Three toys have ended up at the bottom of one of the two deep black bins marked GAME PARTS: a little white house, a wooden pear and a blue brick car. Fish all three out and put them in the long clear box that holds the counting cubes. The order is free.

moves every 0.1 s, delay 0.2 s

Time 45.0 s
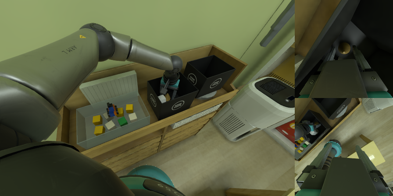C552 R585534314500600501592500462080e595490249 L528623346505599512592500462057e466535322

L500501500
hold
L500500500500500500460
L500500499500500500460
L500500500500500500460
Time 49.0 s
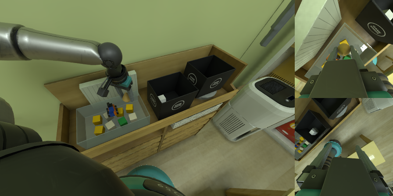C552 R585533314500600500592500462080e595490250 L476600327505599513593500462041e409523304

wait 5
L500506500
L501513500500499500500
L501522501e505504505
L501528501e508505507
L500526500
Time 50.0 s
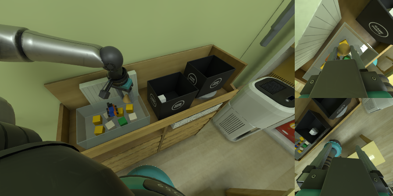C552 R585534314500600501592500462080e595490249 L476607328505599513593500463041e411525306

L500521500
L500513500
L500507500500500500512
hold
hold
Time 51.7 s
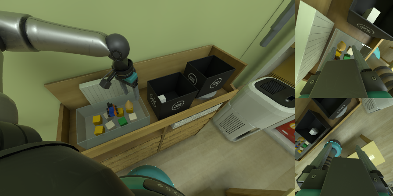C552 R585534314500600500592500462080e595490250 L485592329505600508580501440060e420516311

L550482508498517502500
L547494507498518502500
L540506506498518502500
L528522504498517502500
L518533503498515502500e525514506
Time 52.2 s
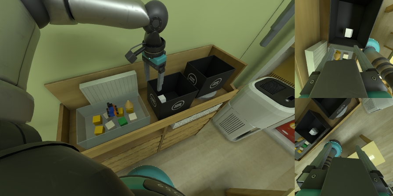C552 R585534314500600501592500462080e595490249 L512583332502600502553500415066e445512320

L508531502499510501500
L503520501500506500500
L500510500
hold
hold
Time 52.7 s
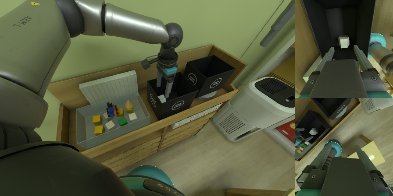C552 R585534314500600501592500462080e595490249 L517595333500600499538499407066e453518322

hold
hold
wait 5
L500505500
L500512500
L501524500
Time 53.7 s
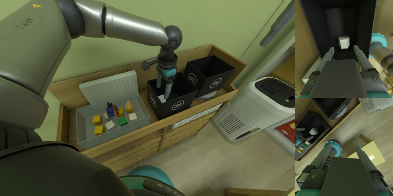C552 R585534314500600500592500462080e595490250 L517596333500600500538500407066e452519322

L501532500
L500536500
L500535500
L500529500e506513500
L500521500501500500460
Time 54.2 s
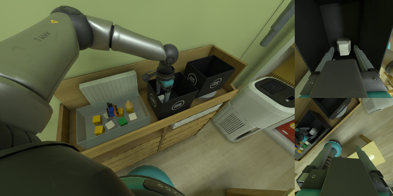C552 R585534314500600501592500462080e595490249 L517612333500600499538499408066e455528323

L500512500501500500460
L500507499500500500460
L500502500500500500460
L500502500500500500490
L500502500500500500490
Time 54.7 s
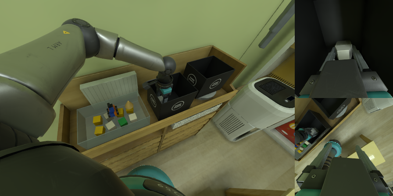C552 R585535314500600501592500462080e595490249 L517619333500600500538500408051e457531323

L500502500500500500490
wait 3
L500496500
L500487500
L500470500
L500457500
L500449500e494473499
L500446500e493469497
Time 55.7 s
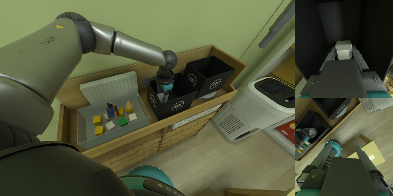C552 R585534314500600500592500462080e595490249 L517605333500600500538500408051e454526323

L499445499
L497445498
L489451493
L478460487
L466481481
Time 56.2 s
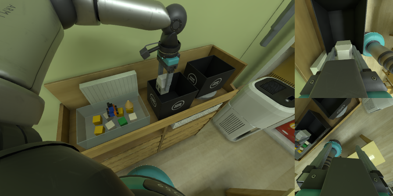C552 R585534314500600500592500462080e595490249 L515579332500600500538500407051e449510320

L459504477e458500489
L458522476499499500500e459508488
L462530478
L469537482
L479538488
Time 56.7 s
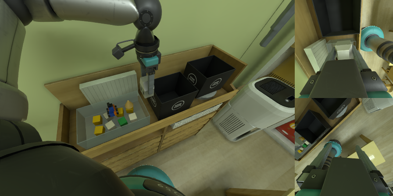C552 R585534314500600500592500462080e595490250 L493583320501600500539500408051e428512315

L489530494
L496520498
L499510499
L500503500
hold
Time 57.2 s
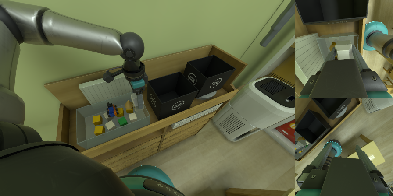C552 R585534314500600501592500462080e595490249 L489595317500600500539500408051e423519314

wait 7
L501505500
L502512501
L503523501500500501500
L504531501
L503535501501500500500e512514506
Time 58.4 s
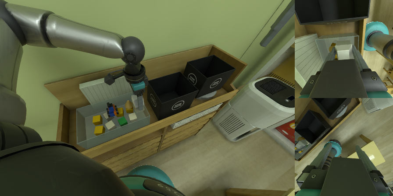C552 R585534314500600500592500462080e595490249 L490598318500600500539500408051e425521315

L501534501e509513505
L500528500
L500521500
L500512500
L500506500500500500510
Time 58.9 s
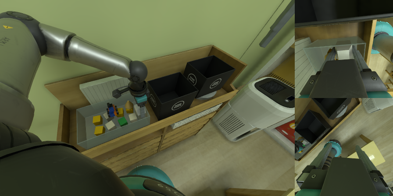C552 R585534314500600501592500462080e595490249 L491617318500600500539500408051e430528317

hold
L500501500
hold
hold
hold
L500494500
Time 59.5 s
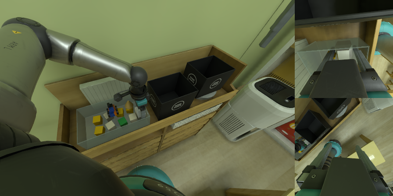C552 R585534314500600500592500462080e595490249 L491619318500600500539500408061e430529317

L500486500
L500474500
L500464500
L500456500
L500451498500500500519e492474494
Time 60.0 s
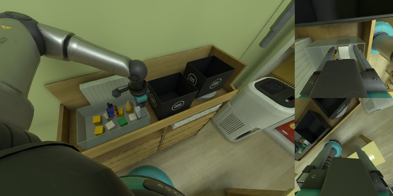C552 R585534314500600500592500462080e595490249 L491608318500600501539501408061e427525316

L498450494
L496452490
L495456487
L495462486
L496473489499500500500
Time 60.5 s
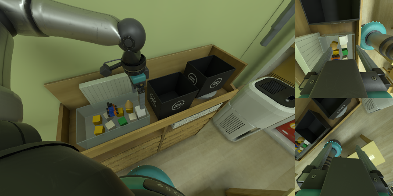C552 R585533314500600501592500462080e595490250 L489582314500600501539501408080e422512312

L497484493
L499493497
hold
hold
hold
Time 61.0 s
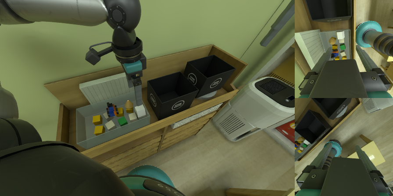C552 R585533314500600500592500462080e595490250 L488574311500600500539500408080e420510310

hold
hold
hold
hold
hold
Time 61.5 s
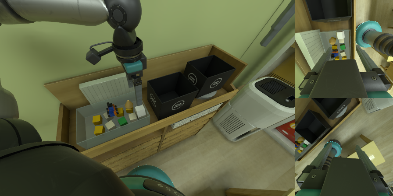C552 R585533314500600500592500462080e595490250 L488574311500600500539500408080e421510310

hold
hold
hold
hold
hold
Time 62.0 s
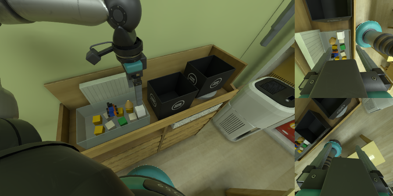C552 R585533314500600500592500462080e595490250 L488574311500600500539500408080e421510310

done
